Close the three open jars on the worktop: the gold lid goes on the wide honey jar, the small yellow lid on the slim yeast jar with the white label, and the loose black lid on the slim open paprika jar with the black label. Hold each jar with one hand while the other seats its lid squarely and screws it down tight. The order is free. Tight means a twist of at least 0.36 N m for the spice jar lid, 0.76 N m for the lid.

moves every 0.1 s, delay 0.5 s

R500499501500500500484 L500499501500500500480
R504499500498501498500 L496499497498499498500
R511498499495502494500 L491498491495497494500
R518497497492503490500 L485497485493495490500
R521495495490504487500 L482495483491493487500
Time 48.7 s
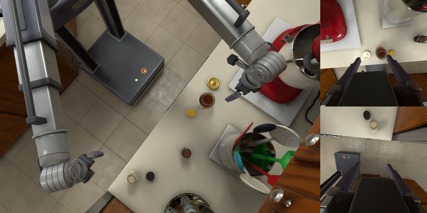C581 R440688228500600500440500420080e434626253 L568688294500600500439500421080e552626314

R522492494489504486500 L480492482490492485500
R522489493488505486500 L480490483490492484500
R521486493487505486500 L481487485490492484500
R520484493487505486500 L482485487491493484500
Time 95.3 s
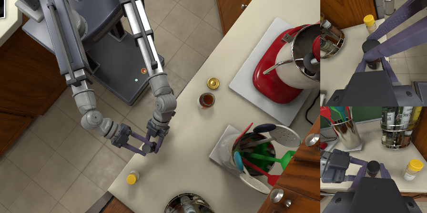C581 R487712239576547455440524424037e431682291 L489727240478571433417523551041e495682306

hold
L499499502500501500500
R501500501498495502500 L498500501501506502500
R501500501495489504500 L497501501503511505500
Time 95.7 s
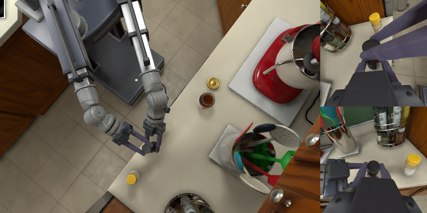C581 R487711239573546450434530432038e433682294 L490726240490570429413528540041e490682308

R501499501493484504500 L497501500503515507500
R501499501493483504500 L497501500504517507500
R501499502493482503500 L496500501504519506500
R500499502493481503500 L497500501504519505500
R500499502494481502500 L497499502503519505500
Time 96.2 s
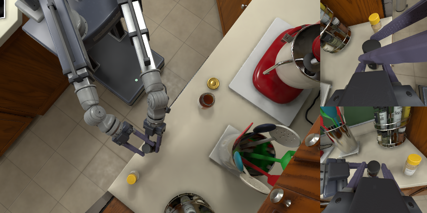C581 R487711239573546450434530431048e432682293 L490726240489570429413528541041e491682308

R500499502495481502500 L498499502503519504500
R501499503495481501500 L498499502504519504500
R501499502495481501500 L498499501504519503500
R501499502495480501500 L499499502504520503500
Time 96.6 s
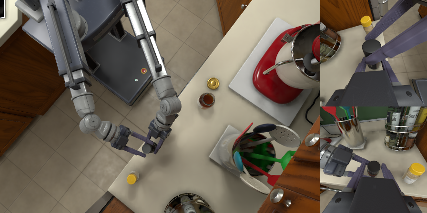C581 R488712240581547464451518415048e430682286 L488727240466571439424517563041e502682302

R500499502495480500500 L499499502504520502500
R500499502496481500500 L500499502504519502500
R500499503496481500500 L499499502504519501500
R500499503496481500500 L500499503503519501500
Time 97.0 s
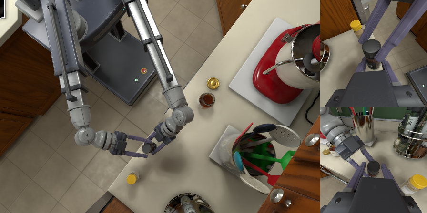C581 R488712240586547483475510404048e427682275 L487727240447572454443510581041e511682292

R500499502496482499500 L500499502503518501500
R500499502497484499500 L500498502503516501500
R500499502497487499500 L500498502503513500500
R500499502498492499500 L500499502502508500500
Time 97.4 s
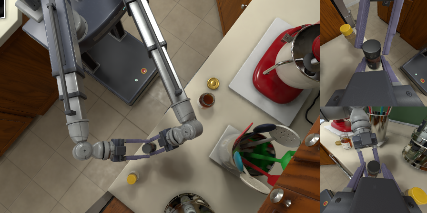C581 R488712241588547503502503400048e427682263 L487727240435572474466503594041e518682280

hold
R501498502500499500500 L500498502
R501498502500500500460
R500499501500500500460
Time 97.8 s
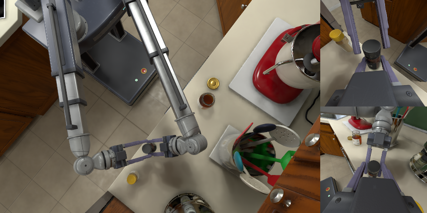C581 R488712241586547521524498403048e429682251 L487727241431572493489499599041e521682268

R500499501500500500460
hold
R500498501500500500460
R500498501500500500490
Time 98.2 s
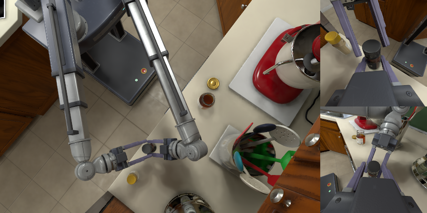C581 R488712241583547528534496406048e430682248 L486727241430572501498497600041e521682264

R500498501500501500490 L501499501500499500500
R500499501501506500490 L501499501499495500500
R501499501502511501500 L501499500497489500500
R500498501503515501500 L500498501496484500500
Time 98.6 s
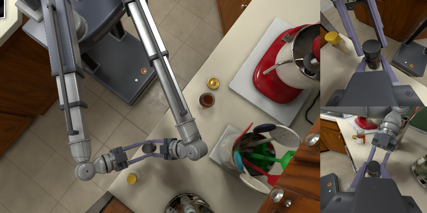C581 R488712241583548528534496406038e430682248 L486727241430572501498497600041e521682264

R500498501504518501500 L500498500496482499500
R500498500504519501500 L500498500496481499500
R500498500504519500500 L501498499496481499500
R500499500504519500500 L501499500496481499500
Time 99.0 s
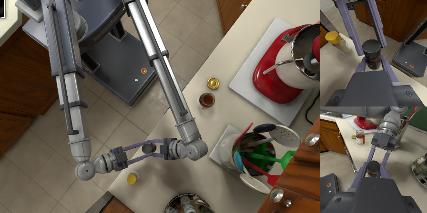C581 R488712241584548527533496406037e430682249 L487727241430572501497497600041e521682265

R500499500504519500500 L502499500496481498500
R500498500505519500500 L502498500496481498500
R500498500505519499500 L502497500496481498500
R500498500505519499500 L502498500496481497500
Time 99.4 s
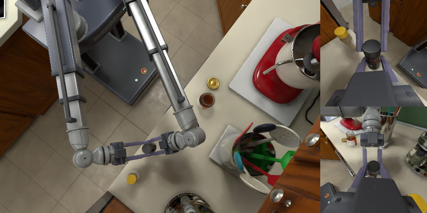C581 R488712241588547508509502400037e428682260 L487727241433572480473502596041e519682277

R500499501505518499500 L503498500496481497500
R500499500505518498500 L503498500496482496500
R500499500505518498500 L503498500496482495500
R500499501506518497500 L503498501496483495500
